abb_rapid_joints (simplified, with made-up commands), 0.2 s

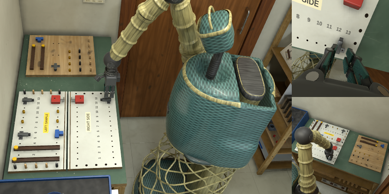R joints 160 -10 8 136 17 -23 -14, 503 -135 76, 1 -1 -100, 15 -99 1, 29. Torso joints 578. Base. Camera 479 1203 1472, -9 -69 -72, -99 -1 14
MoveAbsJ [159.9,-10.4,7.6,136.2,17.1,-22.9,-13.7], v10, fine, tool0;
g_MoveTo 29.2;
Set_torso [578.4];
Set_base [0.0,0.0,0.0];

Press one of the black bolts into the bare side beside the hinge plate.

MoveAbsJ [159.7,-7.9,2.8,133.8,14.0,-25.9,-16.0], v300, fine, tool0;
